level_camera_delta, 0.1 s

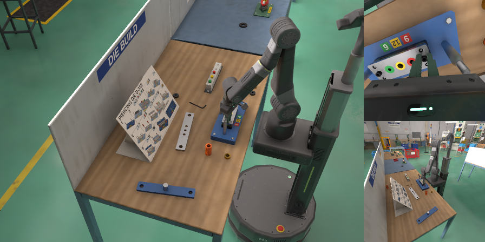R 216 1411 1372, 0 100 0, -57 0 -82, 12. Base. Camera 1493, -1 72 70, 100 2 0

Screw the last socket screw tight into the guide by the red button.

R498499501501555500488 B500500500
